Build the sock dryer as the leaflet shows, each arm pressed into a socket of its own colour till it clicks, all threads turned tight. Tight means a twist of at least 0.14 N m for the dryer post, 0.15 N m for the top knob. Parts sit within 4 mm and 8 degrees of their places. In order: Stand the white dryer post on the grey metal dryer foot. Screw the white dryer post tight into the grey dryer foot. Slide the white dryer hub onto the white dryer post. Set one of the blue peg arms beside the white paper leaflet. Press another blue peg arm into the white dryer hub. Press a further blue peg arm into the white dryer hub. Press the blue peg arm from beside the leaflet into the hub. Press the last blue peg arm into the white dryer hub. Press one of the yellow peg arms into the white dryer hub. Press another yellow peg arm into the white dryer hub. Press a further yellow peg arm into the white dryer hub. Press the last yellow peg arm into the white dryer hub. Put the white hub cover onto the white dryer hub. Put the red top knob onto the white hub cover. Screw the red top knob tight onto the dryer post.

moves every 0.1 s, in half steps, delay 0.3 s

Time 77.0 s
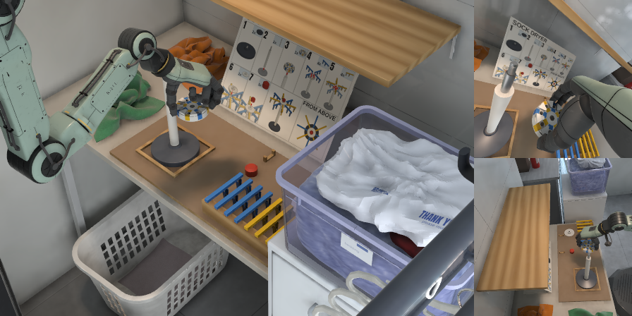C543 R457796623500600501594499535077t519504649i531600650m508600650r487551568e380769544

R456406557500496502500
R456434557
R465476548
R476510532
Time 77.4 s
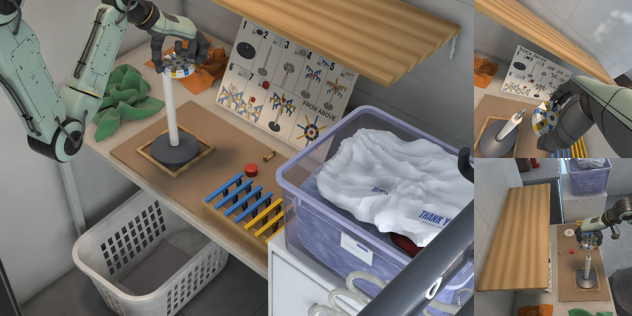C543 R449769633501600500592499538077t519504649i531600650m508600650r487551568e389767560

R487526515
R496530504
R500524500
R500518500
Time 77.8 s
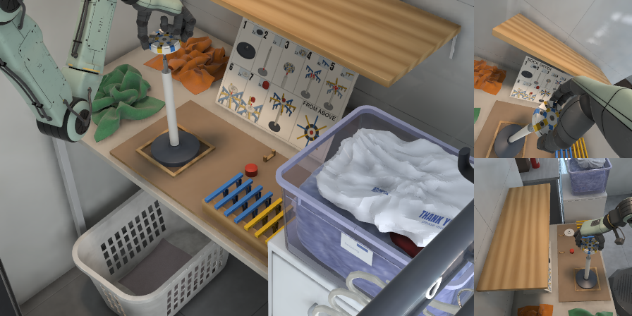C543 R441762643500600500592500539077t519504649i531600650m508600650r487551568e390764569

R500508500500498500500
hold
hold
R500500500
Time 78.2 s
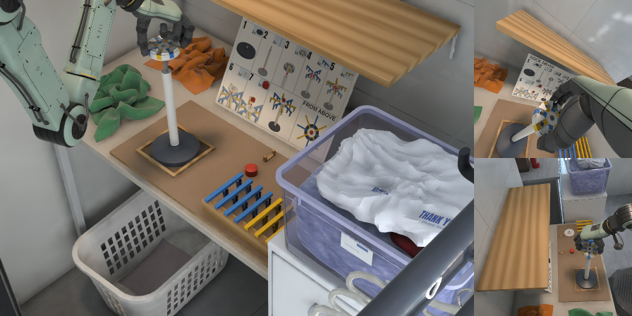C543 R441768644500600500592500539077t519504649i531600650m508600650r487551568e389765566

hold
R500500502
R498502504
R498510504502500498500
R500518500
R500524500
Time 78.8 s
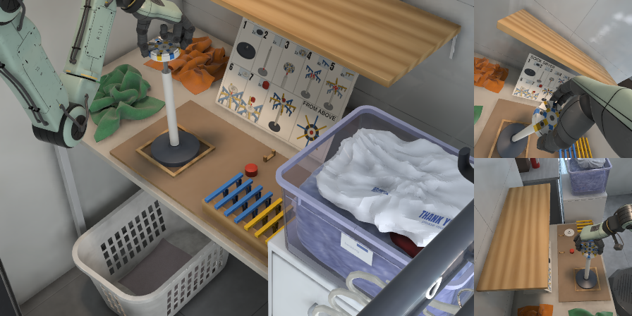C543 R441768644500600500592500540077t519504649i531600650m508600650r487551568e389765566

R498526498
R500518500
R500510500
R500506500
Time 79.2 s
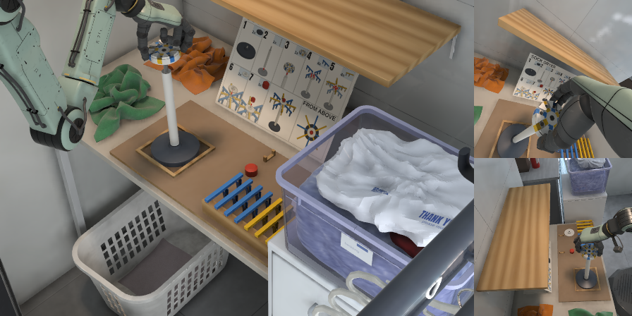C543 R441772644501600501592499540077t519504649i531600650m508600650r487551568e387766564

hold
hold
hold
R500504500
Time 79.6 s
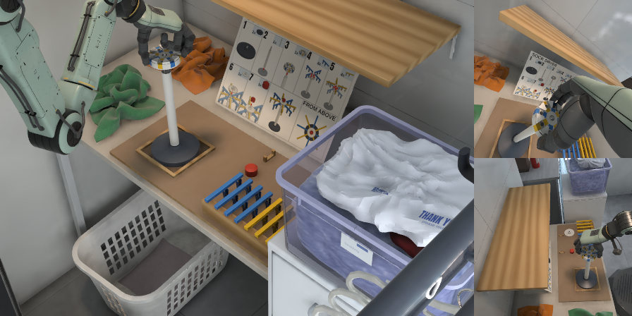C543 R441775644501600501592499540077t519504649i531600650m508600650r487551568e387766562

R500512500
R500524500
R500532500
R500530500
R500526500t502515500i499492499m500493499r500501500
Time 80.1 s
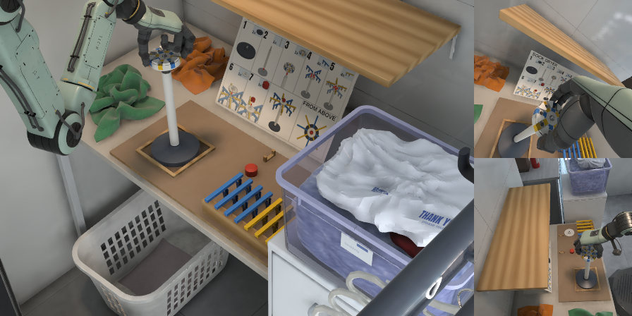C543 R441776644501600501592499540077t519504649i531600650m508600650r487551568e386767561

R500516500t501505500i500497500m500497500
R500506500t500499500i500501500m500501500r500499500
Rr500499500
Ri500501500m500501500
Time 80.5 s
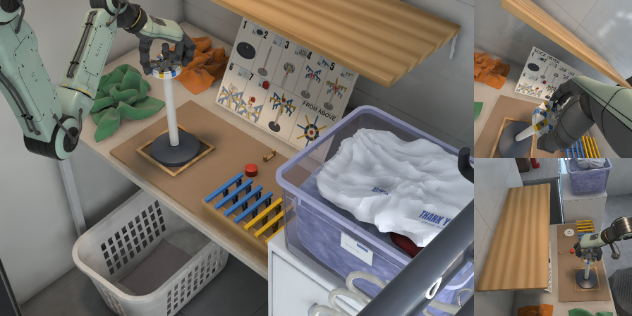C543 R441783644501600501592499540077t519504649i531600650m508601650r487551568e385767558

Rt500500501i500501500m500501500
Rt500498500i500503500m500503500
Rt500493500i500509500m500510500r500499503
Rt500492499i500513500m500512500r500499506
Rt500494500i500510500r500499506
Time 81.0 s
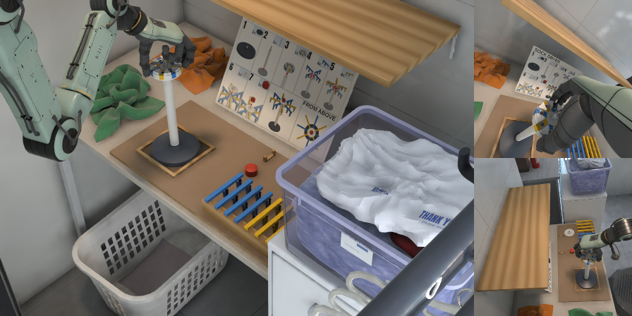C543 R441784644501600501592499540082t519501649i531602650m508602650r487551568e385767558

Rt500499500r500499507
Rt500502500r500499506
Rr500499505
Rt500502500
